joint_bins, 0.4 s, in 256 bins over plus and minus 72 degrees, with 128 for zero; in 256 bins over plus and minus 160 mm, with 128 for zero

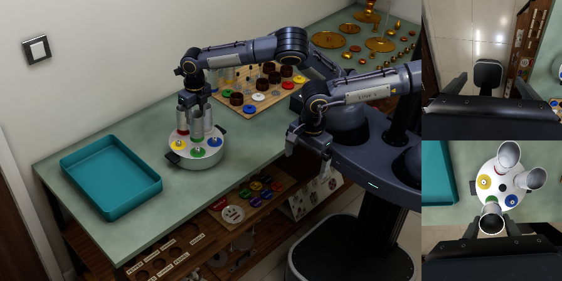R joints -11 48 -77 77 36 72 28, 463 -488 1036, 0 0 -100, -100 -6 0, 52. L joints -41 37 -4 79 -14 77 41, 445 -33 1129, 0 0 -100, 0 -100 0, 110. Torso joints 575. Base. Camera 1230 483 2011, -49 -57 -66, -75 66 -2

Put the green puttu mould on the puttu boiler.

133 134 133 133 134 118 124 97 128 128 128 128 128 128 128 255 128 128 128 128
